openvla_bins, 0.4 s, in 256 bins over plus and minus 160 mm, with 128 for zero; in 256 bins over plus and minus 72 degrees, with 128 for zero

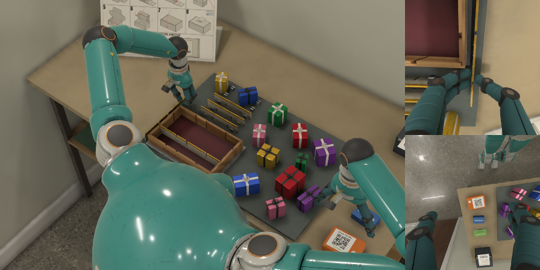R 343 191 1557, 6 64 77, -72 -51 48, 126, tips 0 -75 146, 12 74 147, -12 74 147. L -66 -116 2144, 6 63 77, -77 -47 44, 6, tips 0 12 145, 12 -11 147, -12 -12 146. Base. Camera 1620, -6 -64 -77

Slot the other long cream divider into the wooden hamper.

128 128 128 128 128 128 255 128 128 128 128 128 128 128 128 128 128 128 128 128 128 128 1 128 129 128 128 129 127 128 131 128 128 128 128
